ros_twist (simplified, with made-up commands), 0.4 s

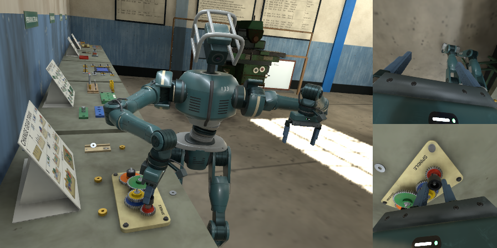R 550 -213 83, -3 -17 -98, 98 -21 1, 33. L 272 373 208, -1 0 -100, 0 -100 0, 110. Base. Camera 1277 -156 607, -94 5 -34, 2 99 10

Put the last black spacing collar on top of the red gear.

right_twist: {linear: {x: 0.001, y: -0.001, z: -0.023}, angular: {x: 0.00, y: 0.00, z: 0.00}}
right_gripper: {position: 0.021}
left_twist: {linear: {x: 0.000, y: 0.000, z: 0.000}, angular: {x: 0.00, y: 0.00, z: 0.00}}
left_gripper: {position: 0.110}
cmd_vel: {linear: {x: 0.000, y: 0.000}, angular: {z: 0.000}}
